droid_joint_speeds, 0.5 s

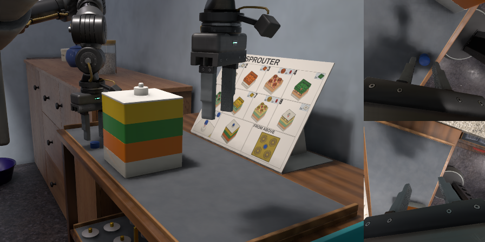R joints 140 45 -129 120 -74 29 38, 440 -344 215, 0 0 -100, -87 -50 0, 59. L joints 107 19 -112 136 -67 0 -51, 365 148 50, 0 0 -100, -97 -26 0, 36. Torso joints 643. Camera 99 -833 341, 47 85 -24, 88 -48 1

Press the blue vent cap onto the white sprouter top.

[0.00, 0.00, 0.00, 0.00, 0.00, 0.00, 0.00, 0.46, -0.10, -0.02, -0.04, -0.04, 0.00, -0.11, -0.03, 0.67, 0.000]
